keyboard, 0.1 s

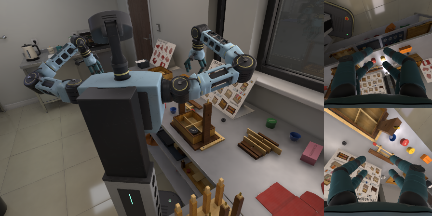R 156 410 1013, -9 98 16, -87 -15 46, 51, tips 18 -34 131, 19 33 131, -19 34 131, -19 -34 130. L -436 410 1089, 21 96 20, -20 -16 97, 22, tips 19 19 131, 19 -19 131, -19 -19 131, -19 19 131. Base. Camera 753, -5 54 84, 100 9 0

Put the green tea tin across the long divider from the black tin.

R> d7 f4 s2 thumb 0 -1 0 index 0 1 0
